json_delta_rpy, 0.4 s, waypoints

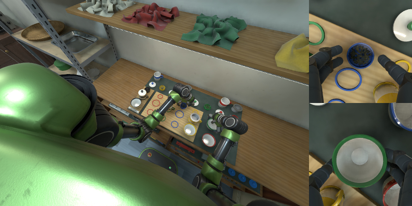R 517 -217 904, 13 -12 -98, -67 -74 0, 77, tips 0 -49 145, 12 46 146, -12 43 147. L 575 27 908, 17 5 -98, 30 -95 0, 63, tips 0 41 145, 12 -40 147, -12 -39 146. Base. Camera 93 32 1630, 45 25 -86, 49 -87 0

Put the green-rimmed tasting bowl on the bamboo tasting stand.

{"right": {"position": {"x": -24.9, "y": 73.8, "z": 78.9}, "rotation": {"roll": 0.1, "pitch": 0.0, "yaw": 8.3}, "grip": 0.46, "thumb": {"thumb_x": 0.0, "thumb_y": 16.1, "thumb_z": -1.0}, "index": {"index_x": 0.0, "index_y": -12.8, "index_z": 0.0}, "middle": {"middle_x": 0.0, "middle_y": -10.9, "middle_z": -1.0}}, "left": {"position": {"x": 20.5, "y": 52.6, "z": 15.3}, "rotation": {"roll": 0.0, "pitch": 0.1, "yaw": 5.9}, "grip": 0.51, "thumb": {"thumb_x": 0.0, "thumb_y": 0.3, "thumb_z": 0.0}, "index": {"index_x": 0.0, "index_y": -0.4, "index_z": 0.0}, "middle": {"middle_x": 0.0, "middle_y": -0.4, "middle_z": 0.0}}, "base": {"forward": 0.0, "left": -0.1, "turn_left": 0.0}}
